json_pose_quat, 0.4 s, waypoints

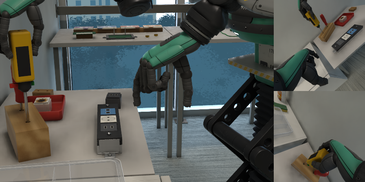R 661 -11 236, 3 -2 -100, 96 28 2, 35, tips 24 22 124, 21 73 126, 3 71 125, -13 68 121, -28 67 109. L 423 195 161, 0 -1 -100, -91 40 0, 54, tips 15 0 124, 15 -94 125, 6 -44 74, -10 -40 66, -22 -40 59. Base. Camera 690 822 394, -31 -90 -30, -94 33 -1
{"right": {"position": [0.661, -0.011, 0.236], "rotation": [0.017, 0.599, 0.800, 0.000], "gripper": 0.035, "thumb": [0.024, 0.022, 0.124], "index": [0.021, 0.073, 0.126], "middle": [0.003, 0.071, 0.125], "ring": [-0.013, 0.068, 0.121], "little": [-0.028, 0.067, 0.109]}, "left": {"position": [0.423, 0.195, 0.161], "rotation": [0.003, 0.546, -0.838, 0.001], "gripper": 0.054, "thumb": [0.015, 0.000, 0.124], "index": [0.015, -0.094, 0.125], "middle": [0.006, -0.044, 0.074], "ring": [-0.010, -0.040, 0.066], "little": [-0.022, -0.040, 0.059]}, "base": [0.000, 0.000, 0.000]}

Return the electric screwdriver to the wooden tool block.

{"right": {"position": [0.661, -0.011, 0.205], "gripper": 0.020, "thumb": [0.023, 0.060, 0.108], "index": [0.020, 0.049, 0.119], "middle": [0.004, 0.060, 0.121], "ring": [-0.012, 0.066, 0.120]}, "left": {"thumb": [0.015, 0.001, 0.124], "middle": [0.006, -0.044, 0.073], "little": [-0.021, -0.040, 0.059]}}
